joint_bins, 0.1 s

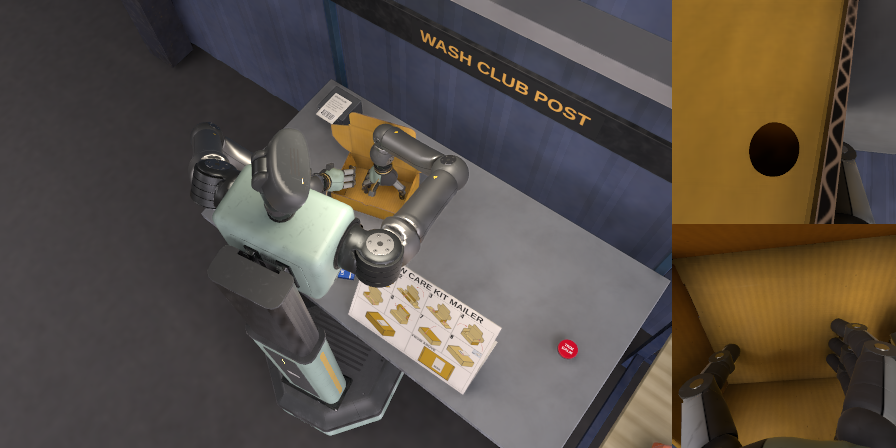R joints 75 11 -106 81 -69 -12 66, 483 -20 19, 0 1 -100, -8 100 1, 105, tips 0 -62 145, 23 60 146, 0 60 146, -23 60 146. L joints 48 44 -111 117 35 -65 -6, 475 125 41, 72 -8 -69, -9 97 -21, 16, tips 0 19 147, 23 -19 148, 0 -16 145, -23 -14 144. Torso joints 817. Base. Camera -398 -545 1864, 34 30 -89, 48 -87 -11

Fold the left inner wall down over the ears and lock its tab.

128 128 128 128 128 128 128 181 128 128 128 128 128 128 128 128 128 128 128 128 128 127 131 128 122 123 129 3 128 130 129 128 128 128 128 128 128 128 128 128 128 128 128 128
